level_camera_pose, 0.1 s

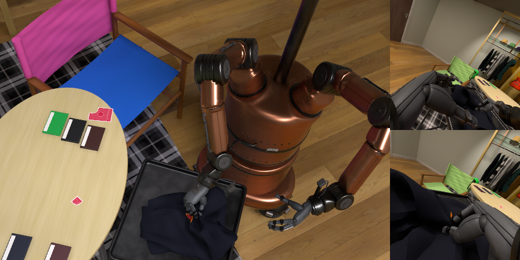R 123 1459 600, 9 91 -41, -86 -14 -50, 1, tips 16 25 104, 18 40 105, 3 38 105, -11 38 102. L 364 1335 574, -94 18 30, 30 -3 95, 81, tips 13 10 103, 18 -89 104, 3 -89 105, -11 -90 102. Camera 2262, 7 84 54, 100 -8 0
R531865400509591459414486450001t500500500i500500500m500500500r500500500 L591834394406518530530497595081t500500500i500500500m500500500r500500500

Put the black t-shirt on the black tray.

R530867401509591459414486450000t504545472i495474482m502488491
